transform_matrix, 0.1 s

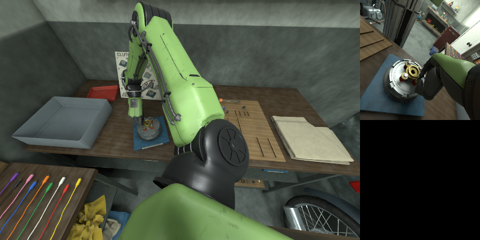R 424 -345 94, 0 1 -100, -44 90 1, 0, tips 18 35 106, 19 56 108, 7 44 71, -10 40 63. Base. Head -66 52. Camera 80 -69 609, 25 -56 -79, -91 -41 0
matrix: -0.899 -0.437 -0.003 0.424 -0.437 0.899 0.014 -0.345 -0.003 0.014 -1.000 0.094; gripper: 0.000; thumb: 0.018 0.035 0.106; index: 0.019 0.056 0.108; middle: 0.007 0.044 0.071; ring: -0.010 0.040 0.063
base: 0.000 0.000 0.000
head: -1.153 0.909

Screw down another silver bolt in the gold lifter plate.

matrix: -0.899 -0.437 -0.002 0.424 -0.437 0.899 0.012 -0.345 -0.003 0.012 -1.000 0.094; thumb: 0.018 0.042 0.103; index: 0.020 0.048 0.104; middle: 0.007 0.044 0.069; ring: -0.010 0.040 0.061
